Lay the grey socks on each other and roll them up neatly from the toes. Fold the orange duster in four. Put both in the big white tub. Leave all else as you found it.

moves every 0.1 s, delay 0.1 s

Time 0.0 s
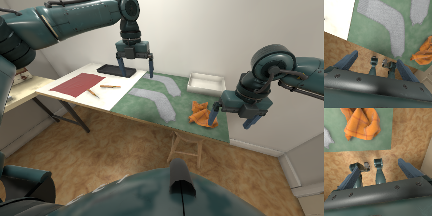C544 R557579309500600499599500487110e621535272 L474559360500600500599500486110e417515312

hold
B504502497
B514508488
B528516476
B541522466
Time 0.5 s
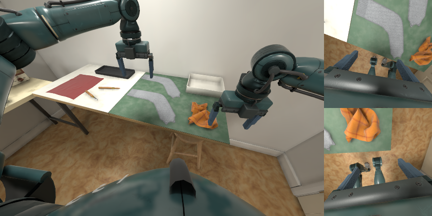C544 R557579309500600500599500487110e621535272 L474558360500600500599500486110e417515310

B548525460
B550526457
B547525460
B539521467
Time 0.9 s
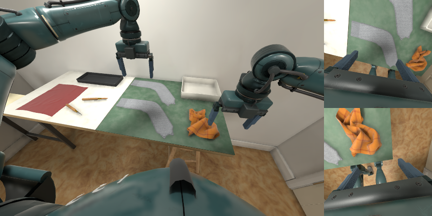C544 R557579309500600499599500487110e622535271 L474559360500600500599500486110e417515308

B527514477
B512506489
hold
hold
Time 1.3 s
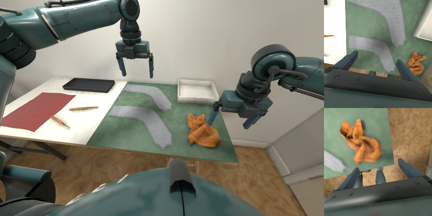C544 R557579309500600499599500487110e621535271 L474559360500600499599500486110e417515312

hold
hold
hold
R487505514500508500460 L490511515504500499460
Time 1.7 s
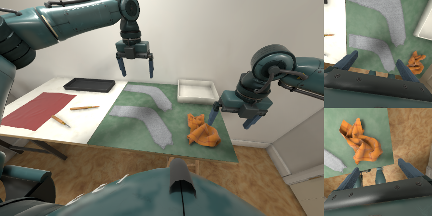C544 R557579309500600499599500487110e621535272 L474559360500600500599500486110e417515312

R473511528500516500460 L480523531508500498460
R466515534500519501460 L473530539510500498460
R468514533501519501460 L474528537510500498460
R469513533502519501465 L476526536510500498460
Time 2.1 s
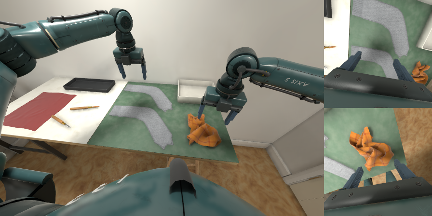C544 R544584322499600499593501462080e610537285 L465569374503599513599499486083e412521312

R468514534501519500500 L475527537510500498463
R468514534501519500500 L474527538511500498500e493514500
R468513534501519501500 L475526537511501498500e495515501
R468513534502519501500 L476526537510501498500e497517500
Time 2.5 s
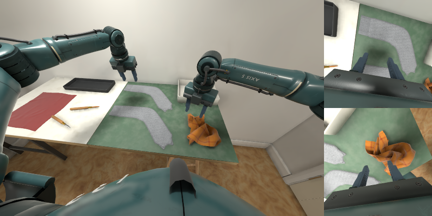C544 R532589334499600500581501441054e599538293 L456580388505597525599498485051e410526312

R468514534501519501500 L475527537510500497500e500518503
R468514534501519501500 L475526537511500497500
R468513534501519501500 L475525537511500498500
R468513533502519501500 L476526537510500498500
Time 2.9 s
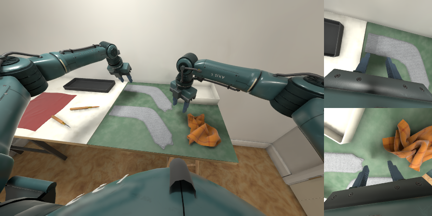C544 R518595348498600501561502421054e582541302 L445591404509592539599497484046e409534313

R471512531502518500500 L478524534510500498500
R482508520501511500500 L486515522
hold
R501500501
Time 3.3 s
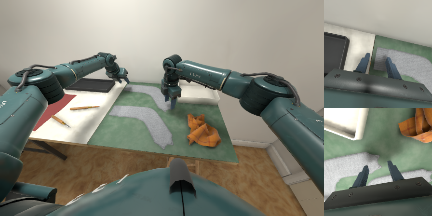C544 R509599359499600503543503410054e565543305 L437599415511587548599496484046e415543315

L501499500501500500500
hold
hold
hold
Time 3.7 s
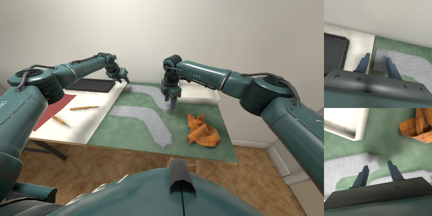C544 R509599359499600503544503410054e565543306 L437599416511586549599497484046e414543315

R500500500500501500500
R498509500 L501508500
R496525500500500500500 L501522500500499500500
R496533499 L500530500500498500500
R498527499 L500526501
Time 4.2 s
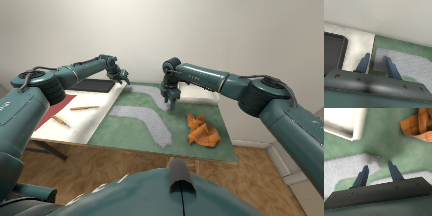C544 R508606359499600503543503410054e563547305 L438605415511587549599497485046e416547316

R499515500 L500515500
R500509500
hold
hold
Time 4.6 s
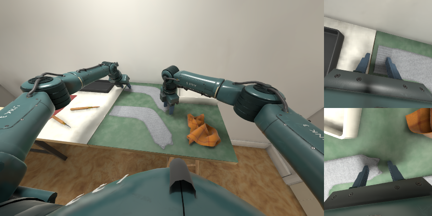C544 R507609359499600503543503410054e562549306 L438609416510586550599496486046e416548316

R499507502500500500460 L501506500498500500460
R498505504500500500460 L503505500498500500460
R498504505501500500460 L505505499499500500460
R498504505501500500460 L504505499499500501465
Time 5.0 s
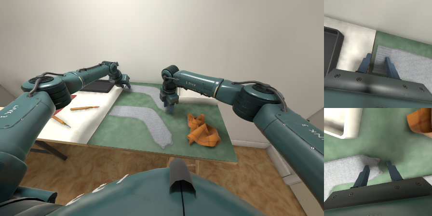C544 R507609360499600503543503410045e561548306 L438609416511586549599496486035e417548316

R499505504500500500464 L502505499499500501500
R499505504 L502506499
R499505503 L502506499
R499505503 L503506499
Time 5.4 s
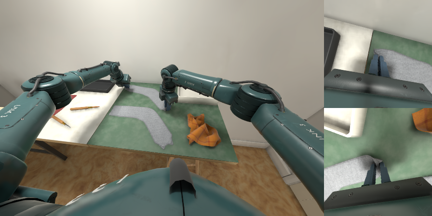C544 R506609362498600504543505410009e560548306 L440608416511586550599496486003e417548316

R498505504 L504506499
R498506505 L505506499
R498506505 L505506499
R499506505 L505506498e502498502
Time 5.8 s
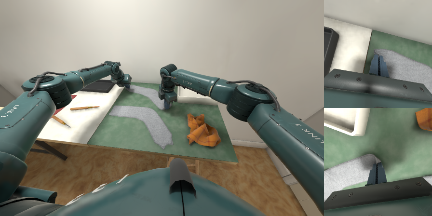C544 R505609363498600504543504410002e557548306 L441608416510586550599496486003e417548317

R499506503
hold
hold
R500493496499500499500 L501494495498501501500
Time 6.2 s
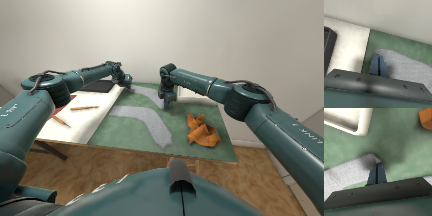C544 R505609364498600504543504410002e555548306 L442609415510586550599497486003e417547317

R500480492498500499500 L500481490497500502500
R500470489498500499500 L499471487497500502500
R499469486498500499500 L499469485497500502500
R499473479 L498474478494500502500
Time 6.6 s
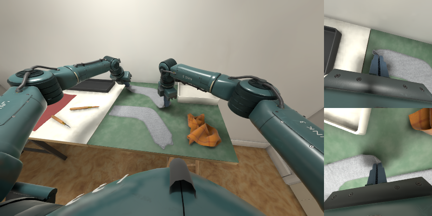C544 R504600360500600502543502410002e559543306 L442600411508588547599499486003e411540314

R499476472499499500500 L497478469491500502500e483479492
R499481463 L497482459489500502500
R499485457 L497485453487500502500
R499489454499499500500 L496489451486500502500
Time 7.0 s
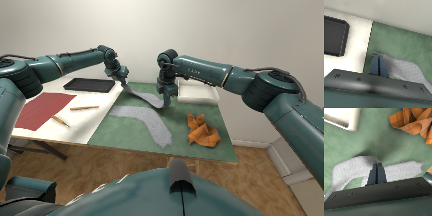C544 R504591347500600501544501410002e569539305 L441591396505594535599500486003e402533309

R498493456 L496492452487500501500
R498501462 L497501458488499501500e484494487
R499509468 L497510465490499501500
R499517472499499500500 L498517471492500501500
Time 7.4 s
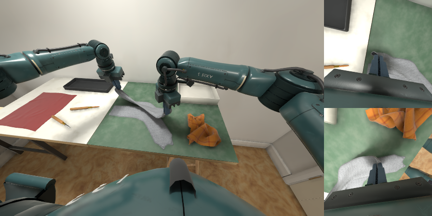C544 R504589331500600501545501411002e574539304 L439589379503598520599500487003e397531305

R499522475 L498521473493500501500
R499523476 L498523474493500501500
R499523476 L498524473492500501500
R500523476 L498523473492500501500
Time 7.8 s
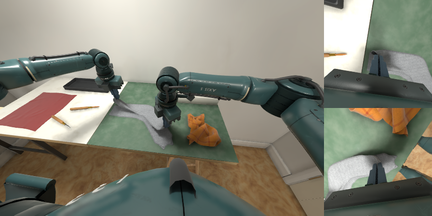C544 R503597320500600500546500411002e577543303 L438597367501600509599500487003e393533302

R499521477 L498521476493500501500
R500514485499499500500 L498514485
hold
hold
